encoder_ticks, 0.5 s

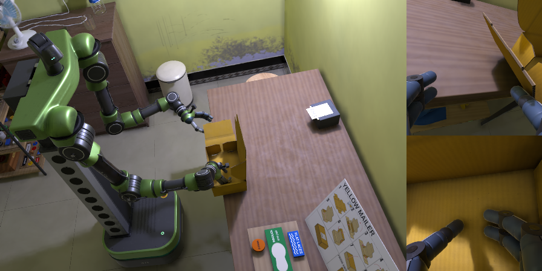R joints 3 9 92 56 -85 73, 605 -118 787, 43 26 -86, 16 -97 -21, 25, tips 0 -22 146, 12 21 147, -12 20 145. L joints 20 -12 107 74 -81 36, 531 195 817, 82 -27 -50, -21 -96 19, 98, tips 0 58 145, 12 -58 147, -12 -57 147. Torso joints 559. Base. Camera 705 -1131 2339, -10 63 -77, 99 -4 -16
2084,2153,3091,2689,1078,2881,25,0,-22,146,12,21,147,-12,20,145,2274,1907,3264,2886,1131,2459,98,0,58,145,12,-58,147,-12,-57,147,559,0,0,2048

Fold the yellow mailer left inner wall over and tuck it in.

2086,2153,3067,2695,1087,2865,43,0,-23,146,12,21,147,-12,53,150,2091,2026,3392,2661,1093,2970,99,0,59,145,12,-58,147,-12,-57,146,558,0,0,2048
